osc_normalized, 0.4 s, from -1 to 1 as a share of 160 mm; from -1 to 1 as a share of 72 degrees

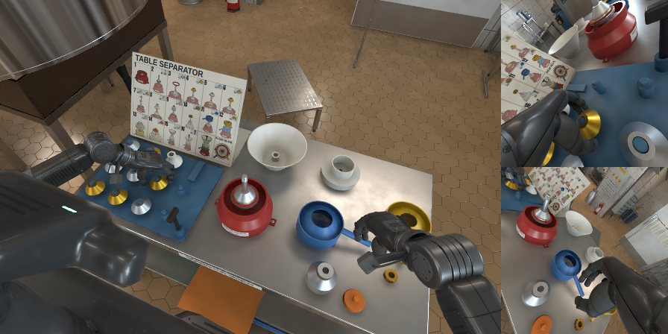R 397 -328 195, 1 0 -100, 86 50 1, 26, tips 15 26 124, 24 67 125, 7 67 125, -10 41 66, -21 40 59. L 449 294 23, 0 0 -100, -71 70 0, 56, tips 15 -10 125, 24 -82 126, 6 -81 126, -10 -41 64, -21 -39 58. Base. Camera 62 -188 810, 56 23 -79, 39 -92 1

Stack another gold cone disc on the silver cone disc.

[0.000, 0.000, 0.000, 0.000, 0.000, 0.000, 0.45, 0.000, 0.000, 0.000, 0.000, 0.000, 0.000, 0.000, 0.000, 0.000, 0.000, 0.000, 0.000, 0.000, 0.000, 0.000, 0.000, -0.014, 0.149, 0.000, 0.000, 0.000, -0.09, 0.000, -0.007, 0.000, 0.000, 0.000, 0.000, 0.000, 0.000, 0.000, 0.000, -0.002, -0.006, -0.002, -0.007, -0.004, 0.000, 0.000, 0.000]
